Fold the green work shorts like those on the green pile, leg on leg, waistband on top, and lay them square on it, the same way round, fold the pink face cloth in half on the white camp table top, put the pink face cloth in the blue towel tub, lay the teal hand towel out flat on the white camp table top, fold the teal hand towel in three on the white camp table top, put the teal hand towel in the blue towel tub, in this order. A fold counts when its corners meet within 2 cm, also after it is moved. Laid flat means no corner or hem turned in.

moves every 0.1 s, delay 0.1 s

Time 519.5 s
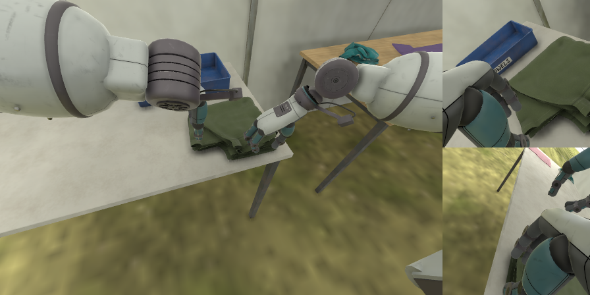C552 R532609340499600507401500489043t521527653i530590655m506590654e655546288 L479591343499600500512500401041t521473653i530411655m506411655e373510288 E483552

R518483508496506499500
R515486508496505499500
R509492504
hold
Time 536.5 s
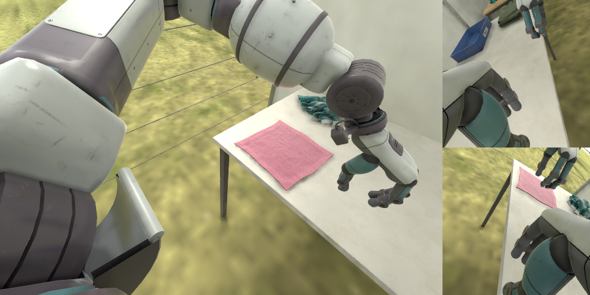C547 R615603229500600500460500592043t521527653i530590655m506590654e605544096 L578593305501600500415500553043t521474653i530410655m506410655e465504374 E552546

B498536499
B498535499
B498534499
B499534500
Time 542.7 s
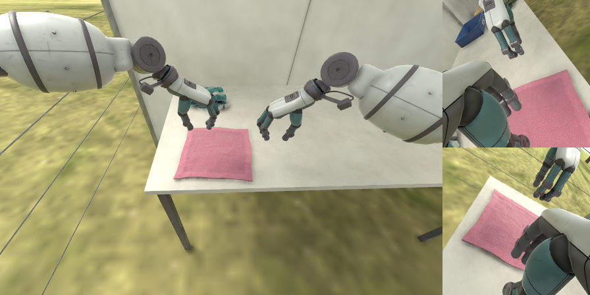C547 R542603368500600500401500515043t521527653i530590655m506590654e641563284 L477596374501600500401500483043t521474653i530410655m506410655e365519303 E500546

R476500536500497500500t500501500i500499500 L490508530500505501500
R477500534501497500500 L491509530500504500500e514513513
R479501533501497500500e470499527 L492509529501504500500e515510511
R481504531501497500500 L492511527501504500500e515511512
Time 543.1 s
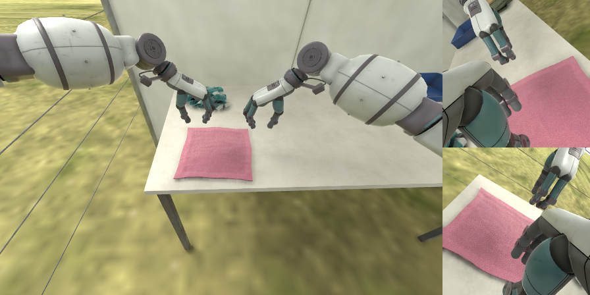C547 R532603383500600499401500510042t521527653i530589655m506590654e627564298 L473599387500600499400500491042t522473653i530411655m506411655e370525308 E500546

R482508528 L492514525500504500500
R483517526501499499500 L493521524500504500500
R485521524501499499500 L494524523501504501500
R486522522501499500500 L495523522501504501500
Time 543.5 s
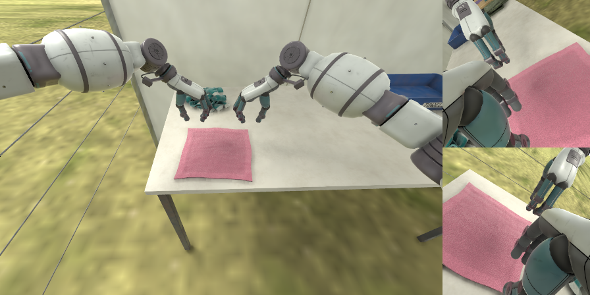C546 R524608396500600499400500507041t521527653i530589654m506590654e614566308 L469607398501600499400501497042t522473653i530411655m506411655e377532314 E500546

R488522519501499500500 L495523519500503501500e518514511
R490521516501499500500 L495522516500503500500e516513509
R492519514501499500500 L496520514
R493516512 L496517513501502500500
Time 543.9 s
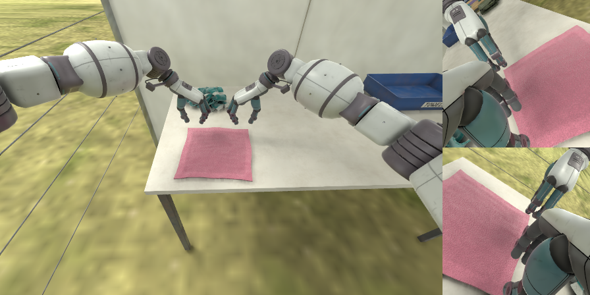C547 R518616404500600499400500505041t521527653i530589654m506590654e604569313 L467616406500600499400500502042t522473653i530411655m506411655e384539318 E500546

R495510507 L498510507
L500504502
hold
hold
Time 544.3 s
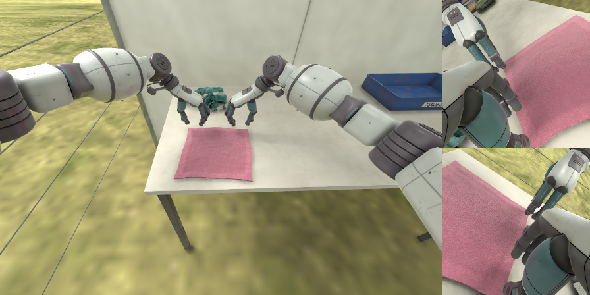C547 R516621408500600500400500504041t521527653i530589654m506590654e600571315 L466621410500600500400500504042t522473653i530411655m506411655e388543320 E500546

hold
hold
hold
hold
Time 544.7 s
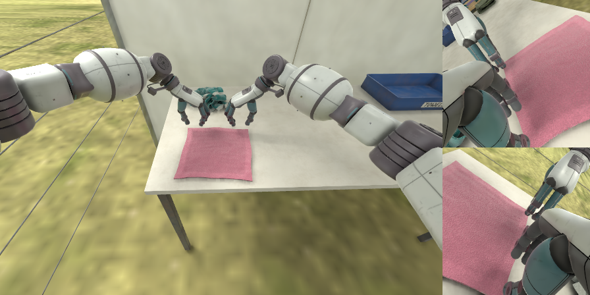C547 R516621408500600500400500504041t521527653i530589654m506590654e600571315 L466621410500600500400500504042t522473653i530411655m506411655e388543320 E500546

R500500500
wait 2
R500503500 L500503500
R500506500 L500506500
R500508500 L500508500
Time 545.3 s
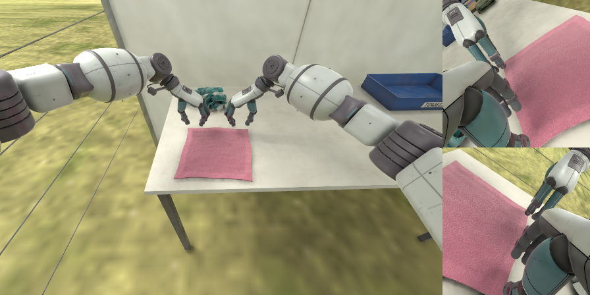C547 R516621408500600500400500504041t521527653i530589654m506590654e600571315 L466621410500600500400500504042t522473653i530411655m506411655e388543320 E500546

R500509499500499500500 L501509500
R500509499 L501510499
R500509499 L501510499
R500508499e500500501 L501508499
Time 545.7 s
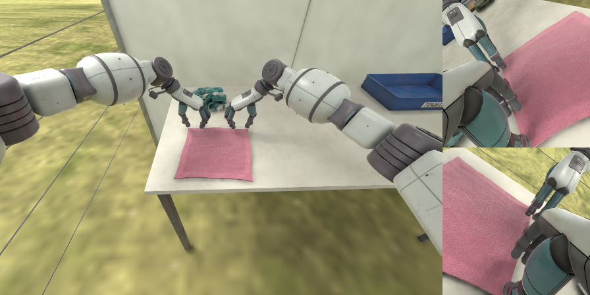C547 R517625407500600500400500504041t521527653i530589654m506590654e599573315 L467625410500600500400500504042t522473653i530411655m506411655e388545320 E500546

R500507499 L501507500
R500503500
R500502500
L500500499
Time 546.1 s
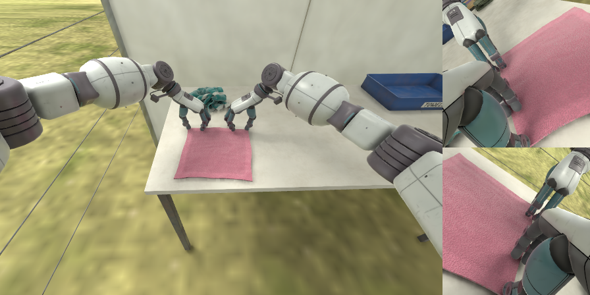C547 R516628407500600500400500504041t521527653i530589654m506590654e599573314 L467628409500600500400500504042t522473653i530411655m506411655e389547320 E500546

Le500496501
hold
hold
hold
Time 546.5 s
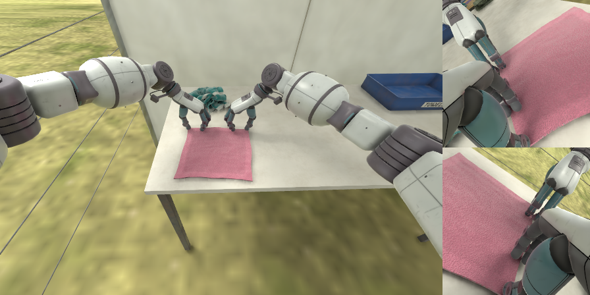C547 R516628407500600500400500504041t521527653i530589654m506590654e599573314 L467628409500600500400500504042t522473653i530411655m506411655e389546320 E500546

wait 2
R500502500 L500502500
R500503500 L500503500
R500504500 L500504500
R500503500 L500503500
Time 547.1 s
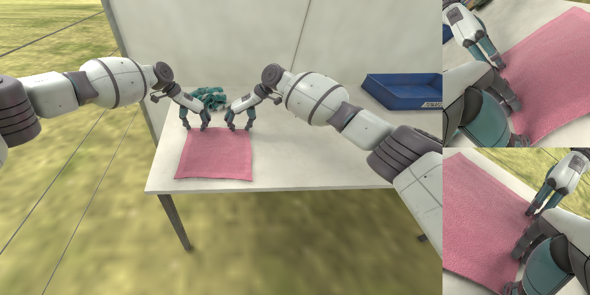C547 R516628407500600500400500504041t521527653i530589654m506590654e599573314 L467628409500600500400500504042t522473653i530411655m506411655e389546320 E500546

R500504500 L500503500
hold
hold
R500504500t500499500 L500504501
Lt499500500
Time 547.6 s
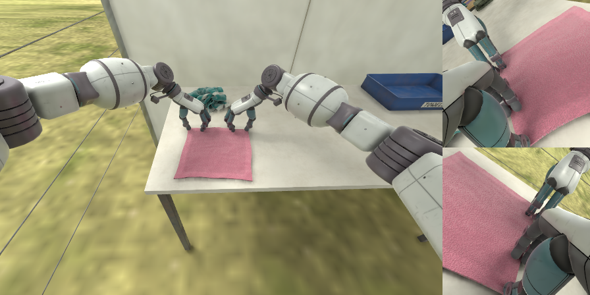C546 R516629407500600500400500504041t521527653i530589654m506589654e599574315 L467629409501600500400501504041t522473653i530411655m506411655e389547320 E500546

L500504500500500501500
Rt501500500 Li500499500
hold
Lm500499500
Ri500501501
Ri500501500 Lt500499500m500501500
R499504501t501506499i500497499m500498499 L501504500t501494499i500503500m500502500
Rt501514497i500491498m500495498 Lt501486498i500508499m500505499
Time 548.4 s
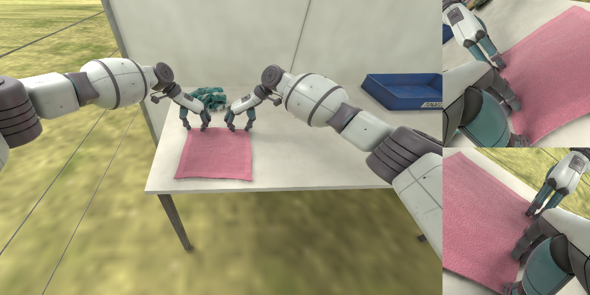C546 R516629407499600500400499504041t521527653i530588655m506589654e599574315 L467629410500600500400500504041t521473653i530411654m506411654e389547320 E500546

R498504501t502523495i500486497m500492498 L502504501t502478495i500513497m500507498
Rt502521495i500486497m501493499 Lt502478494i500515496m500508498
R499503500t501515496i500488497m501494499 L501504500i500513497m500507499
R499502500t500508498i500491498m500495499 L501503500t500491498i500510498m500506499
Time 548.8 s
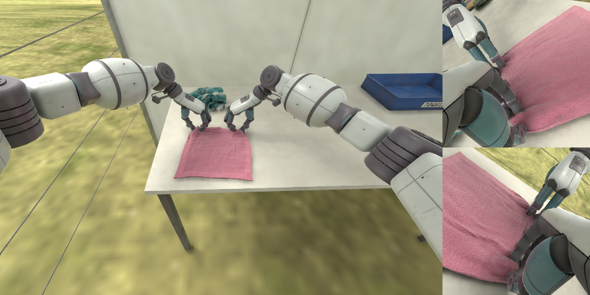C546 R515630407499600500400499504013t523547649i530578652m506582652e598574315 L468629409500600500400500504014t523453649i530421652m506418653e390547320 E500546

R498502500i500493499m500495499 Lt500496500m500505500
R498503501t500504499i500494499m500495500 L501503500t500494499i500506499m500505499
Rt500504499 Lt500495499m500504500
R499503500t500505499i500494499m500497500 L502503500t500496499m500503500
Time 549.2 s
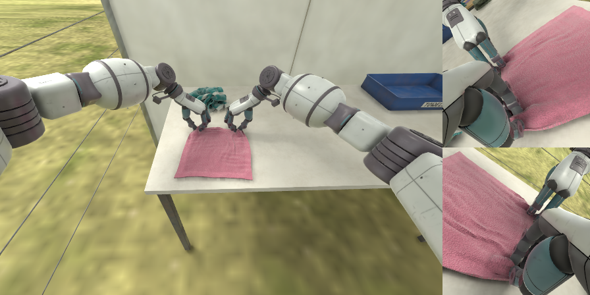C546 R515630407500600500400500504002t523552648i530572651m506576652e598574315 L468629410500600500400500504004t523449649i530426652m506424652e390547321 E500546

R498503500t500504500i500495500 L502504500t500497499i499505499
R498504501t500506499i500494499m500497500 L502504500t500495499i499506499m500502500
R498504501 L502504500t500495499
R498504501t501510497i500493498m500496500 L502504500t501489496i500509497m500504499
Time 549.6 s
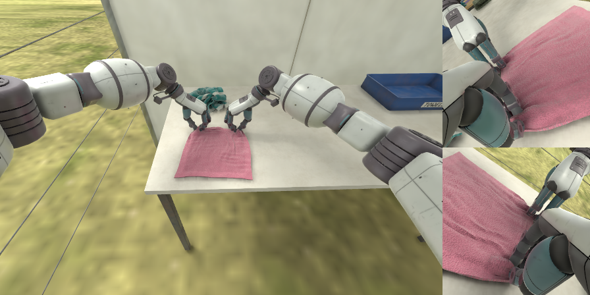C546 R514630408500600500400500504000t523551649i530569652m506573652e597575315 L469629410500600500400500504003t523450649i529428652m506427652e390547321 E500546

R498504501t501509497i500494498 L502504500t501488496i500509497m500504499
R498504501t501512496i499492498m500497500 L503505500t501487496i500510497m500504499
R498504500t501512496i499491498m500497500 L503504500
R498504500t502513495i499491497 Lt501486495i500511496m500503499
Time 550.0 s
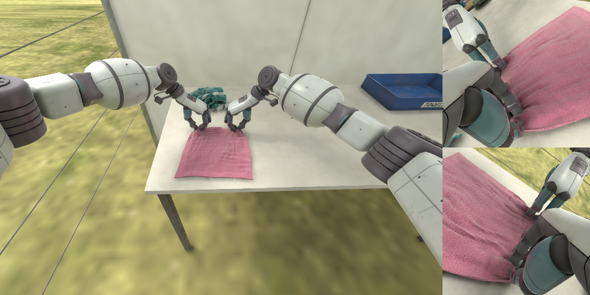C546 R513630408500600500400500504000t522552650i530569652m506569652e597575315 L470629410500600500400500504001t523450650i529428653m506429652e391547321 E500546

R498504501t502511496i500491497m500497499 L502505500t501485495i500512496m500504499
R498504501t503512496i500491497m500497499 L503505500
R498504501 L503504500
Lt501485494i500513495m501503499
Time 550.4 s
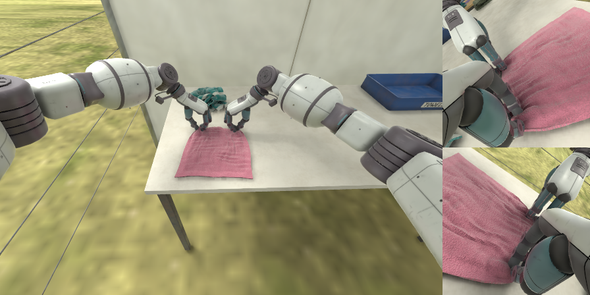C546 R512630407500600500400500504000t520555649i530566652m506567652e596575316 L471629410500600500400500504000t523449650i530428653m506431652e391547321 E500546

R499504501t503513495i499490496m500498499 Li499514495
Rm500497499 Lt501484494
hold
hold
Ri500489496 Lm500503499
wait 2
R500502500t504514495 L500502501
R500499500 L500499500i500515495
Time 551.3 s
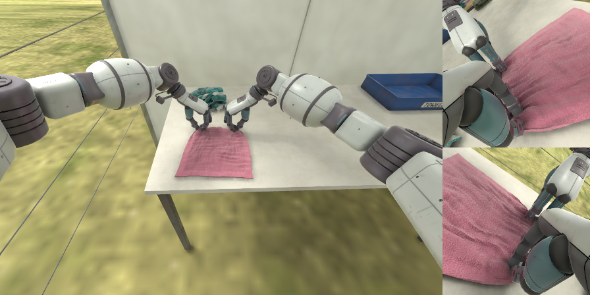C546 R512630408500600500400500504000t520555650i530566653m506565652e596575316 L471629409500600500400500504000t523449651i529428653m506432652e391547321 E500546

R501496499 L499496499
R501492498i499488495m500497499 L499492497
R501489496 L499489495501500500500m500503499
R500488494502501500500t504514494 L499488494502500500500t501483493
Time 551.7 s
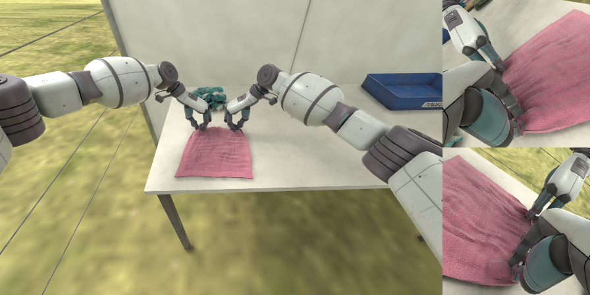C547 R512628406500600500400500504000t520556650i530567653m506566652e597574315 L471627408500600500400500504000t523449651i529428654m506433652e390546320 E500546

R500489492504501500500 L498489493504500500500
R500490491506500500500t501492503i501503501m500503502 L499490492506500500500i500515495
R501493494t501495503i501499501m500500502 L499494494e488490493
R500498498502500500500m500499502 L500497497
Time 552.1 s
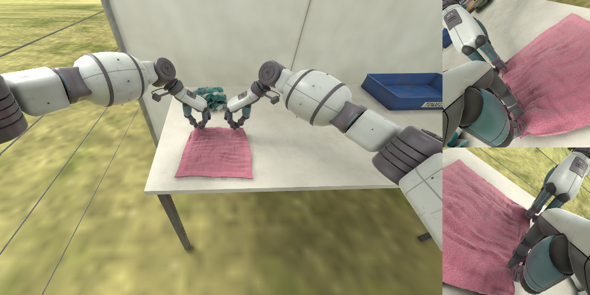C547 R513623404500600507400500504000t520554651i530568654m506566653e604573312 L470622406499600507400499504000t523450651i529429654m506433652e383541317 E500546

Rt501500502i500497501 Lt502482493m500503499
Rt501502499i499498499
R500500500t502513496i499491497m500496498
Rt503522491i499485493m501492496 Li499516494
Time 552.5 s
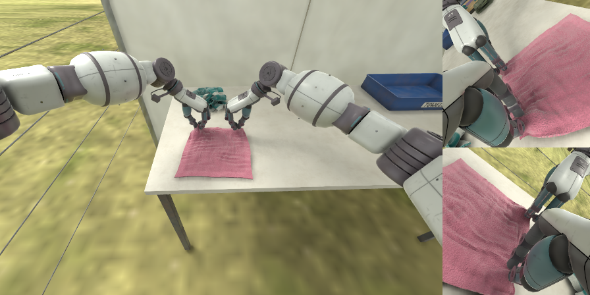C547 R512623404500600507400500504000t521551653i530566655m506565654e604573312 L470622405500600507400499504000t523449651i530429654m506435652e383541317 E500546

Rt503521492i499486494
R501500501t503516494i500489495m501496498
R501501502499500501500t502506498i500495499m500501500
R501501502498500501500t501493500i501504500m499507501
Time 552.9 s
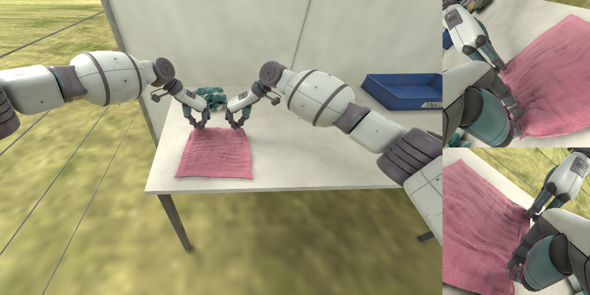C547 R513623404500600507400500504000t520554652i529565654m506562653e604573312 L470622405500600507400499504000t522449651i529429654m506435651e383541317 E500546

R501500502498500501500t500492501i500505501m499504501
R501499502498500501500t500491500i500506500m499506501
R501500501498500501500t500495501i500503501m500503501
R500501501498500501500t500495500i500504500m500506500
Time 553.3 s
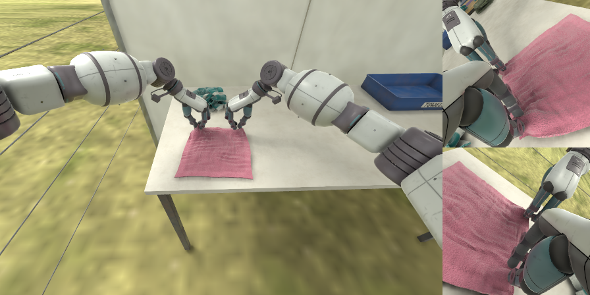C547 R513623404499600505400498505002t521547653i530570655m505568654e603573313 L470622405500600507400499504000t522449651i529429654m506435651e383541317 E500546

R500501502498499501500t500498500i500502500m500503500
R500500502t500496500i500504500m500505500
R500500502498500500500t501499500i500501500m500502500
Rt501496501i500504500m500504500
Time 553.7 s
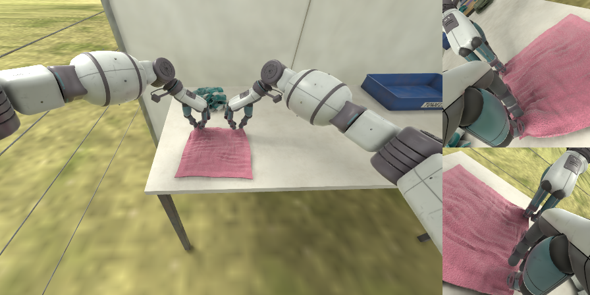C547 R513623405497600502400497504010t521543653i530574655m505573654e601574313 L470622405500600507400499504000t522449651i529429654m506435651e383541317 E500546

R499500501499500501500t501499501i500501500m500501500
R499500501t500496501i500504500m500504500
R497501501t500499500i499500500m500501500
R495501501t500497500i500503500m500504500
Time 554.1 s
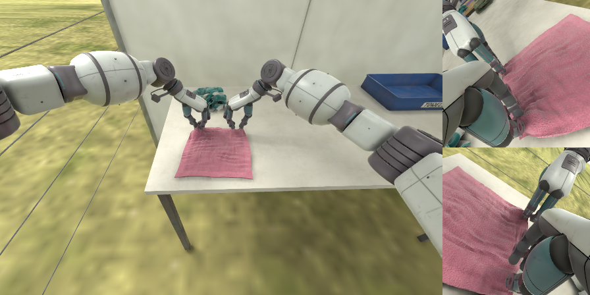C547 R513623405496600500400496504016t521540654i530576655m505576654e600574314 L470622405500600507400499504000t522449651i529429654m506435651e383541317 E500546

R494501501t500501500i500499500m501500500
R493501501t500497500i500503500m500503500
R492501501t500500499i500500499m500499500
R493501500t500496500i500504500m500503500
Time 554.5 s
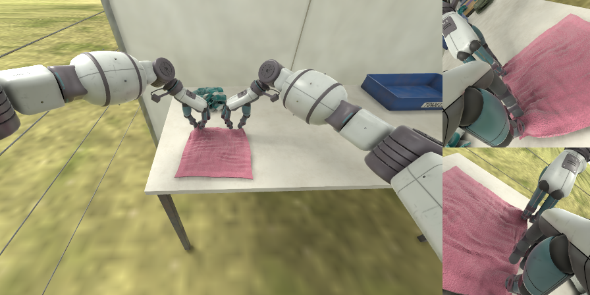C547 R510623406496600500400496504019t521538654i530578655m506578654e598574315 L470622405500600507400499504000t522449651i529429654m506435651e383541317 E500546

R494502500t501500500i500501500m501500500
R496502501t500496500i500504500m500504500
R497502501t500499500i500501500m500501500
R498503500t500496500i500504500m500504500
